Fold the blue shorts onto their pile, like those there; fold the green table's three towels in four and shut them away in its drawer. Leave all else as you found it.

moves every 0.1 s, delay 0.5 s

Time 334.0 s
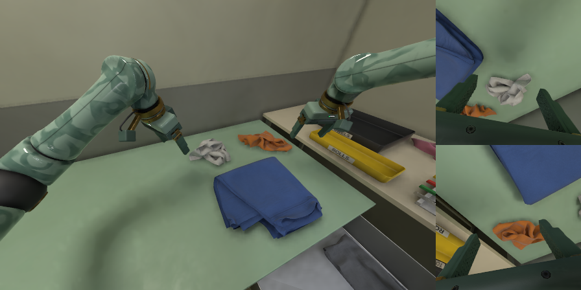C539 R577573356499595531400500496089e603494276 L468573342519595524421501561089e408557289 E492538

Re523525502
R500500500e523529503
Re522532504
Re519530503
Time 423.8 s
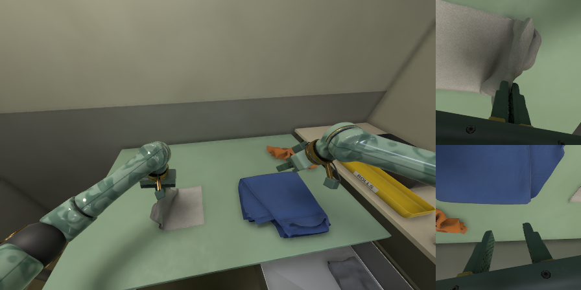C539 R561599344475585547412500452043e630555271 L448628334485599505402485486003e407588278 E492538

L518508502500499504500
L518508502500499504500
L516509502500499504500
L515510502500499504500
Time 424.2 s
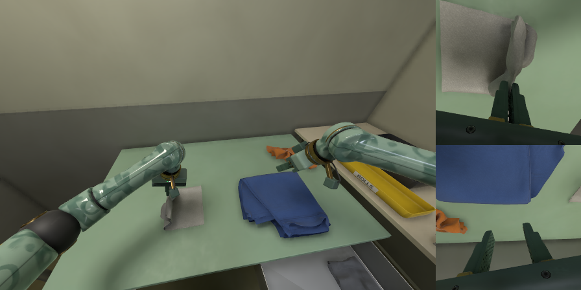C539 R561599344475585547412500452043e630555271 L456628335478598503403479485003e415584285 E492538

L513510501500499504500
L512511501499499504500
L511511501499499503500
L511512501500499503500
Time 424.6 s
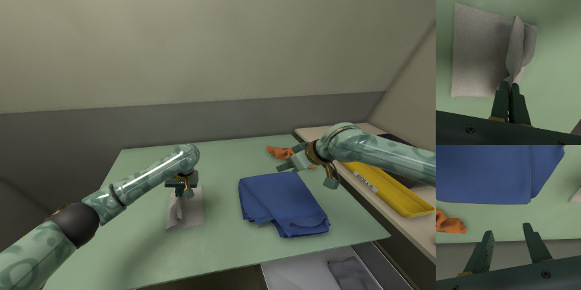C539 R561599344475585547412500452043e630555271 L463632336473596502405474483003e422584287 E492538

L510513501500500504500
L508513501500500504500
L504508500
hold
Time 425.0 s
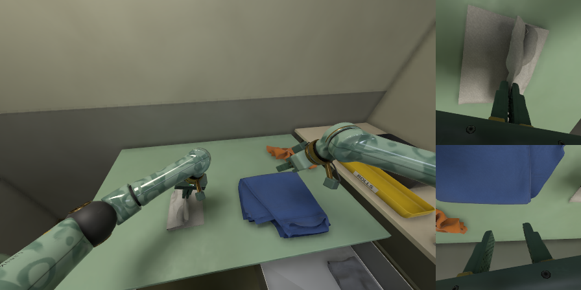C539 R561599344475585547412500452043e630555271 L469637337467594500407468482003e433585288 E492538

hold
hold
hold
hold
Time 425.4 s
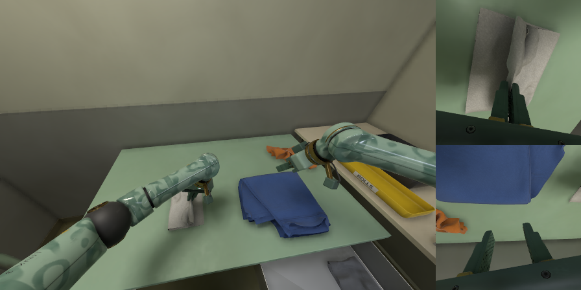C539 R561599344475585547412500452043e630555271 L473642337462593500409463482003e440586288 E492538

L503505500500499501500
L506510501501499501500
L508512501
L507510501502500500500
L504506500
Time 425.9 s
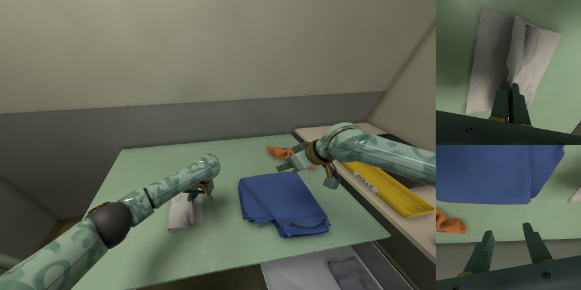C539 R561599344475585547412500452043e630555271 L473642337463593500409463482003e440586288 E492538

hold
hold
hold
hold
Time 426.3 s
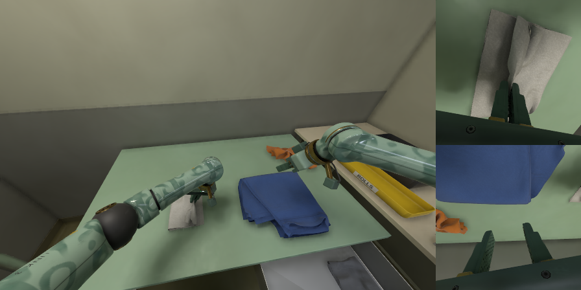C539 R561599344475585547412500452043e630555271 L475647338462592501409463480003e444587287 E492538

L500500500500500501510
L500499500500500501505
hold
L500499500500500500508
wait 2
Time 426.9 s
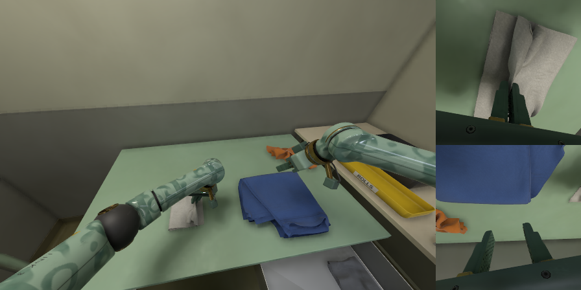C539 R561599344475585547412500452043e630555271 L476647338462592501409463480003e444587287 E492538

L501499499500500499507
hold
hold
L500500500
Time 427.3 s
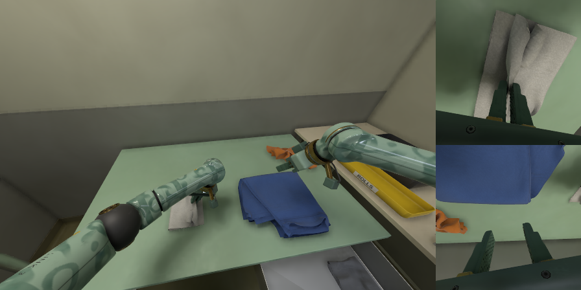C539 R561599344475585547412500452043e630555271 L476647338461592501410462480015e445587287 E492538

L502500500501500499500
L505500500502500496500
L508500501503501493500
L512500502503501492500
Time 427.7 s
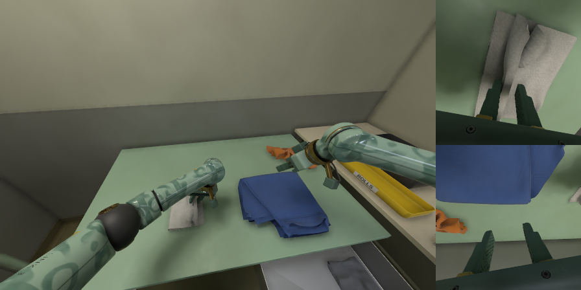C539 R561599344475585547412500452043e630555271 L476647338462592501409463480022e445587287 E492538

L514501502503501492500
L515501502503501492500
L513501501503501492500
L510501501504501492500
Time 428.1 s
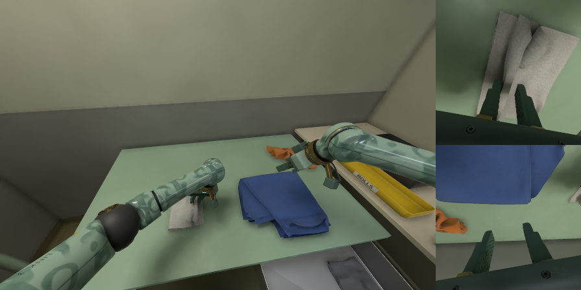C539 R561599344475585547412500452043e630555271 L477647338465594503408467480022e443588287 E492538

L505497499504501493504
L502489497503501495500
L500482496503501496508
L499477495503501496500
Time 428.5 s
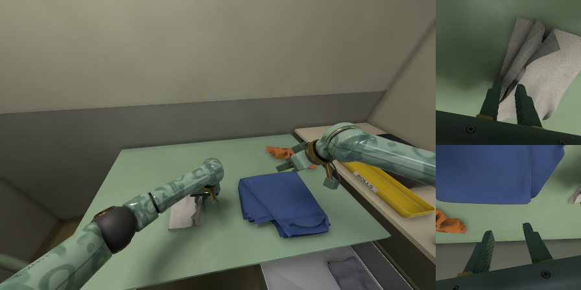C539 R561599344475585547412500452043e630555271 L483648339475597507405477480022e442588287 E492538

L494477493501501495515
L486480492499502494500
L476484492497503493508
L466486491496503492500
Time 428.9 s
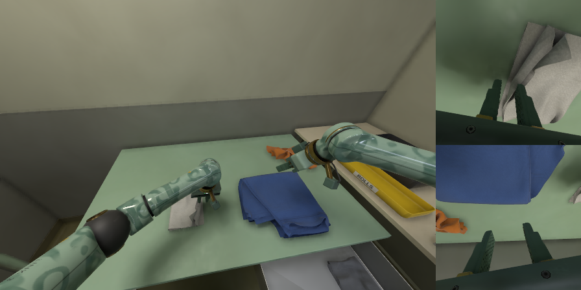C539 R561599344475585547412500452043e630555271 L485646339485598512403488480022e438590285 E492538

L469490491496503494500
L484495495
hold
L501500500
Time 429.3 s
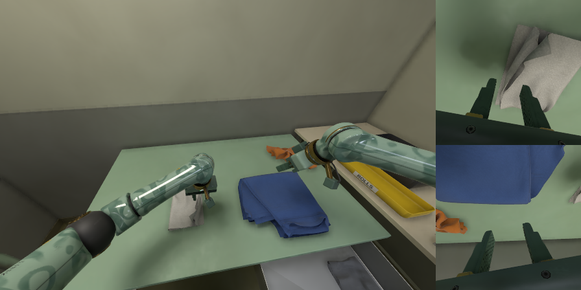C539 R561599344475585547412500452043e630555271 L483637336493599515402495482037e429590285 E492538

hold
hold
hold
L499500499
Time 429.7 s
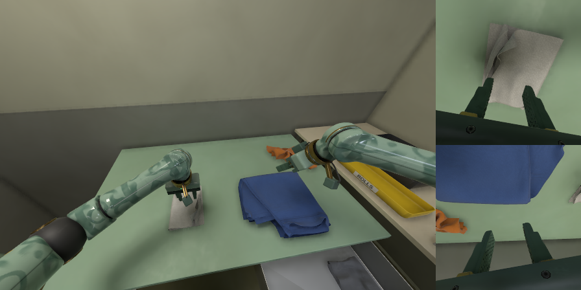C539 R561599344475585547412500452043e630555271 L472632334501599511401503486045e416589281 E492538

hold
hold
L500500500
hold
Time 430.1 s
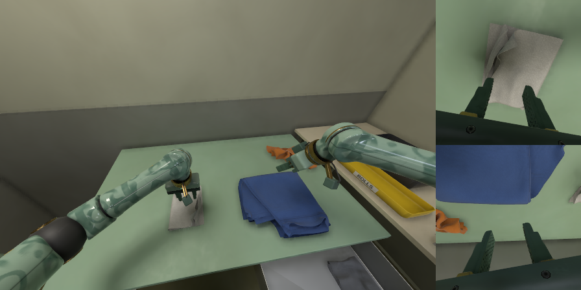C539 R561599344475585547412500452043e630555271 L472633333501599510401502486045e416589281 E492538

L499501498500500499496
L492506490499504494500
L484513482497508489496
L482516480496510487496
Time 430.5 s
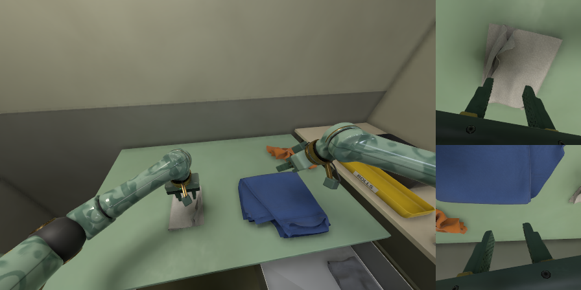C539 R561599344475585547412500452043e630555271 L471633333501599510401502486045e416589281 E492538

L485516482496510486496
L490514486496510486496
L494514490496509488496
L498514494497506493496
L502514496499502497496
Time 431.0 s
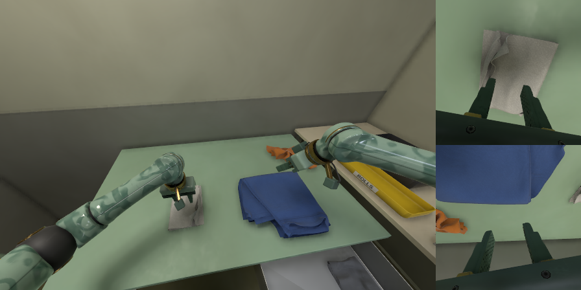C539 R561599344475585547412500452043e630555271 L467636329512599507401512493037e407594273 E492538

L504513498500500499496e507509495
L506512499500500500496
L507510500500500501496
L508506500500500500496
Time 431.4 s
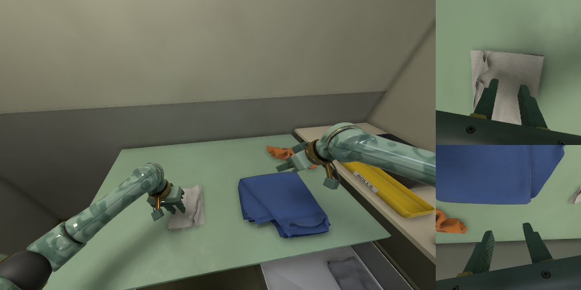C539 R561599344475585547412500452043e630555271 L463643324530595499405530505029e403597266 E492538

L509503499500500500496
L511501498500500500496
L514500499501500500496
L516500499
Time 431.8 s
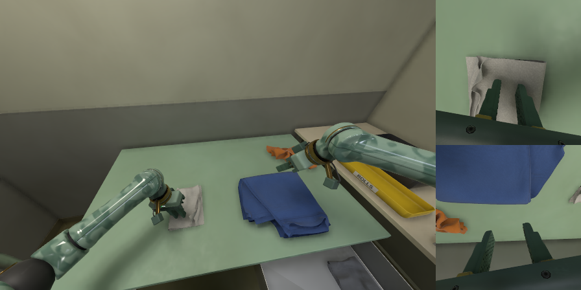C539 R561599344475585547412500452043e630555271 L465649323532595498405532506021e406600265 E492538

L518500499
L520499499
L522499499
L521500499
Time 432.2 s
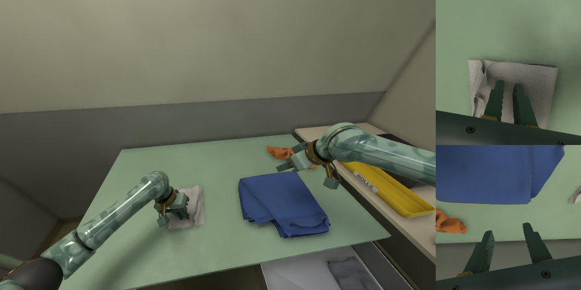C539 R561599344475585547412500452043e630555271 L469650323531595497405531506015e408601266 E492538

L521500498
L521500498
L519500499
L518499499
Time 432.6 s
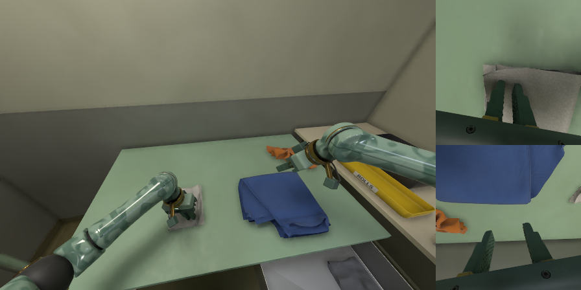C539 R561599344475585547412500452043e630555271 L476650322532595498405532506013e413602267 E492538

L516499499
L513500499
L509500499
L505498500500500500506
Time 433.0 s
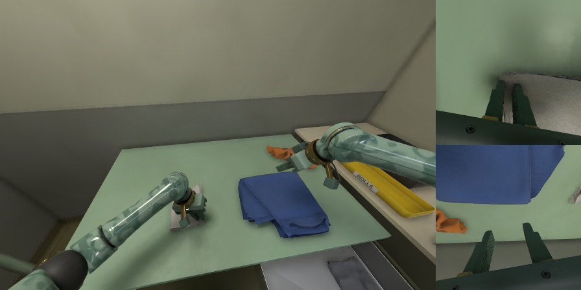C539 R561599344475585547412500452043e630555271 L485650322531595498405531506013e419603270 E492538

L502492500501498502500
L499486500503496504506
L497480500504495504500
L495478500504495504506
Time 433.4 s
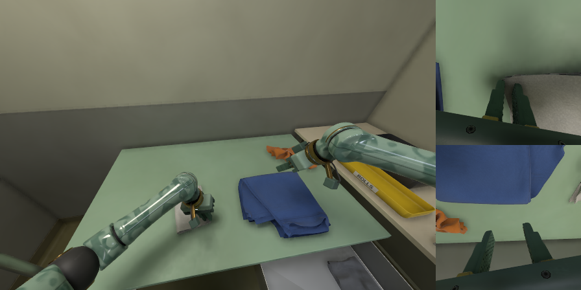C539 R561599344475585547412500452043e630555271 L492650321531595498405531506013e423603271 E492538

L492480501503495505500
L488484502502495505506e495494505
L481486503501495505500e491494503
L474487504501495505507
